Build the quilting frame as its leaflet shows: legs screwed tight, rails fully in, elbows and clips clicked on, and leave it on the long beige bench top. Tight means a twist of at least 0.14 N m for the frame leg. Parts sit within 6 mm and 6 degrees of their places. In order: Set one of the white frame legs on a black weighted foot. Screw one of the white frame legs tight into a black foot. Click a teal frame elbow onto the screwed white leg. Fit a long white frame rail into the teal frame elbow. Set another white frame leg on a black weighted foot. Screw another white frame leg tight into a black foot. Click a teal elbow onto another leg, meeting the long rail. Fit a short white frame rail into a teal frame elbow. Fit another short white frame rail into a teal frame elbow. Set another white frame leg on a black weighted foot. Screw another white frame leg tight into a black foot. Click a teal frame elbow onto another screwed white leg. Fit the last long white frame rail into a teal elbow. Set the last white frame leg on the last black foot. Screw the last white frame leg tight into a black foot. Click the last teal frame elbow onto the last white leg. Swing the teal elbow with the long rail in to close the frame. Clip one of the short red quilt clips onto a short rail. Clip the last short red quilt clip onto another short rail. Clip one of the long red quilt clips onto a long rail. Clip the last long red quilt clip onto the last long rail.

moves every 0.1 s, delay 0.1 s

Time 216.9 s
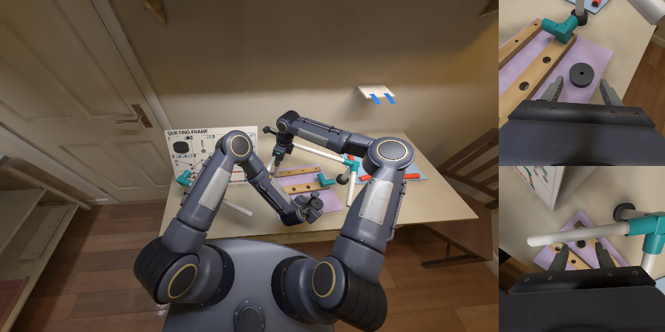C554 R536654371500600500549500587051e591581317 L576677325563565543556500417071e489587332

R498508498 L503503502501501500500
R496517498501501500500 L508507505
R496523499 L512511507
R498524499e500515505 L513512507
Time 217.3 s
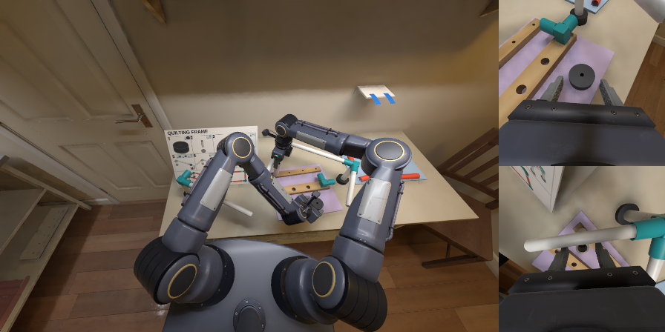C554 R536659371500600500550500587051e591583318 L578679326563565543555500417071e490589332

R499522499e501515504 L511510507
R499517499e500511503 L507507505
R499509499 L503504502
hold
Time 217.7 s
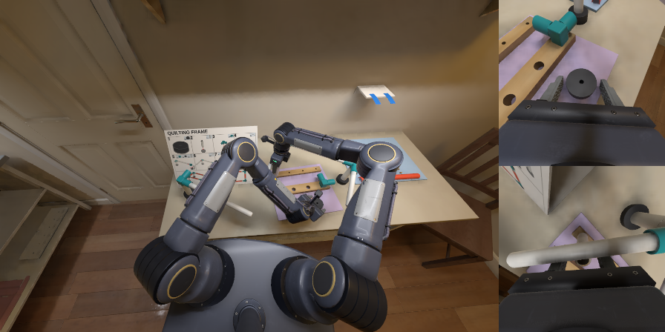C554 R535667371500600500550500587051e591588319 L582683329563565543556500417071e493593331

hold
R500499499500500500467 L499499500500500499460
L499499500500500499460
L499499499500500500460
hold
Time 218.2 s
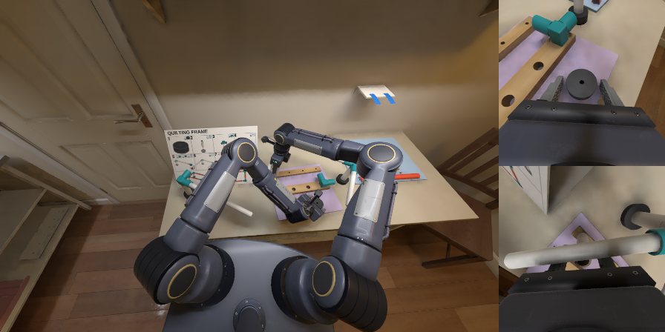C554 R535668371500600500550500587049e591588319 L582683329564564543555500417071e493594331

hold
L499499500500500500460
L499499499500500500490
L499499499500500500490
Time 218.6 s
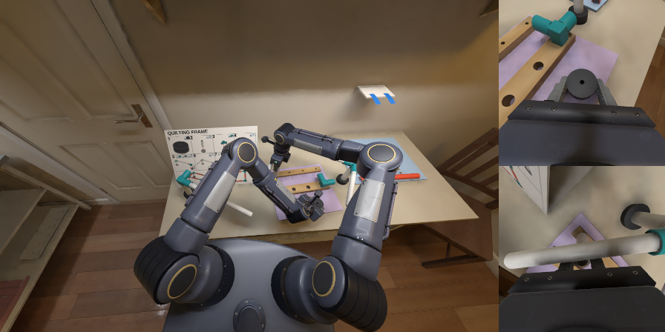C554 R535668371500600500550500587026e591588319 L582683329564564543555500417054e493594331

L499499499500500500490
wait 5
R499490499
R499481499
R500472498500499500500
R503470495500497500500
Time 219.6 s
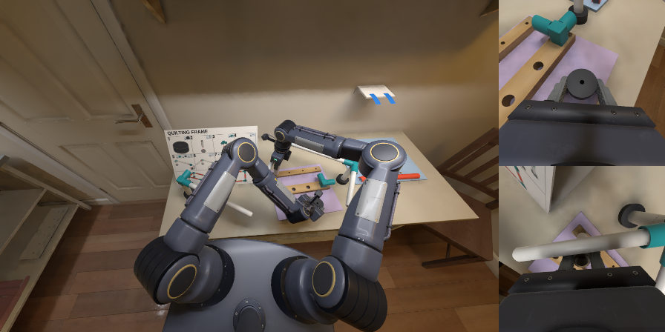C554 R536663371500600500550500587026e591586319 L582683329564564543555500417054e493594331

R512475487500492500500e514488488
R521485478500487500500e524492482
R527494474500483500500e528494479
R527498472500482500500e527494477
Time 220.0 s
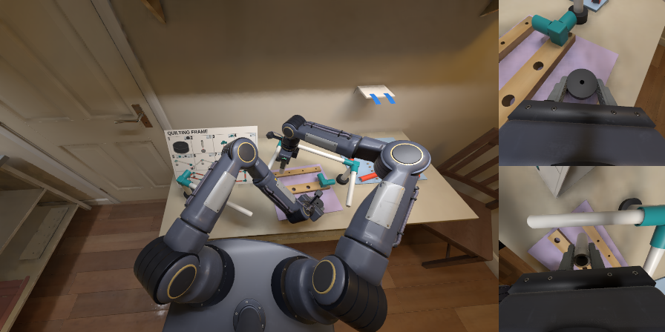C554 R542654364500600501537500593026e597580313 L582683329564564543555500417054e493594331

R528500472500482499500e526495476
R528500471500482499500
R528500472499483500500
R528500472499482500500
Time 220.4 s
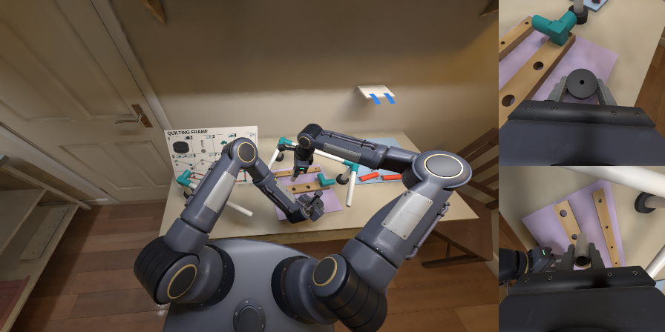C554 R555654353500600501510499599026e609577302 L582683329564564543555500417054e493594331

R529500471499482500500e523497469
R528500471500482500500e522499468
R528500472500482500500
R527500473500483500500
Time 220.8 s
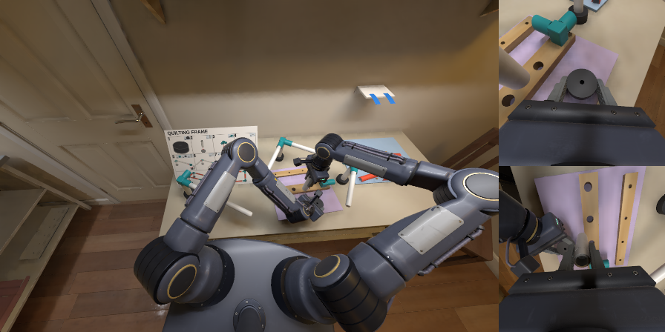C554 R567655341500600500483499599026e619576288 L582683329564564543555500417054e492594331

R527500474500484499500
R524501475500485499500
R517506481500488500500e510504478
R511511489500493500500
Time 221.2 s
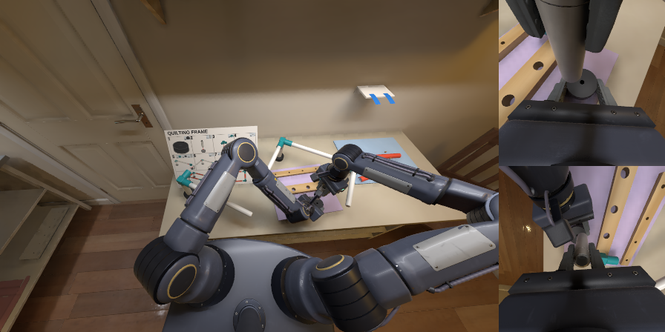C554 R578656330500600501461499592026e625573273 L582683330564564543555500417054e492594331

R505514494499497500500
R501512498
R499507499
hold
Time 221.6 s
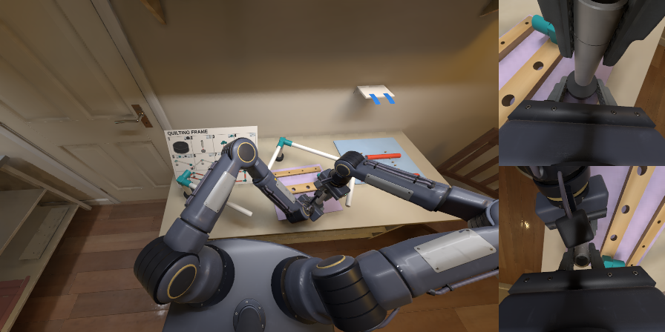C554 R581661328500600500456500590026e627576271 L582683329564564543555500417054e492594331

hold
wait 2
R499502500500500499500
R499505501
R499506501
